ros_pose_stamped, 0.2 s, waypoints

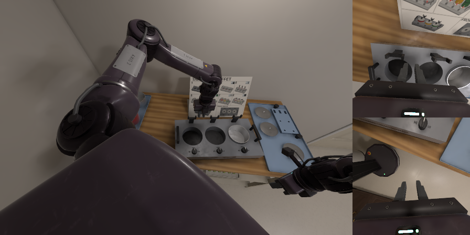R 437 -190 216, 0 0 -100, 92 -39 0, 26. L 506 253 179, 1 0 -100, 75 -67 1, 18. Base. Head 47 55. Camera 107 52 762, 39 42 -82, 73 -69 0
right_pose: {position: {x: 0.4370, y: -0.1903, z: 0.2164}, orientation: {x: 0.835, y: 0.550, z: -0.001, w: 0.001}}
right_gripper: {position: 0.0261}
left_pose: {position: {x: 0.5062, y: 0.2532, z: 0.1785}, orientation: {x: 0.913, y: 0.409, z: 0.006, w: 0.004}}
left_gripper: {position: 0.0177}
base: {forward: 0.0000, left: 0.0000, turn_left: 0.000}
head: {pan: 0.812, tilt: 0.961}

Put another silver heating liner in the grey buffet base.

right_pose: {position: {x: 0.4369, y: -0.1902, z: 0.2166}, orientation: {x: 0.835, y: 0.550, z: -0.001, w: 0.001}}
left_pose: {position: {x: 0.4866, y: 0.3116, z: 0.1792}, orientation: {x: 0.930, y: 0.368, z: 0.004, w: 0.004}}
